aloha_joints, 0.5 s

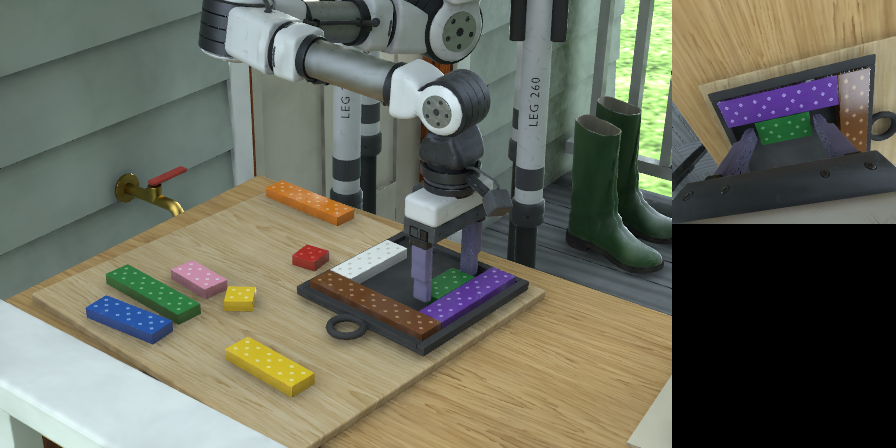R joints 51 101 -90 111 -81 86 6, 701 44 43, 1 0 -100, 82 -58 1, 79. Torso joints 518. Camera 1885 86 720, -88 -13 -46, -14 99 -1
[0.884, 1.757, -1.572, 1.945, -1.407, 1.500, 0.101, 0.72, 0.518]

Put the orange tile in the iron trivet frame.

[1.078, 1.813, -1.444, 2.094, -1.307, 1.555, 0.075, 0.47, 0.518]
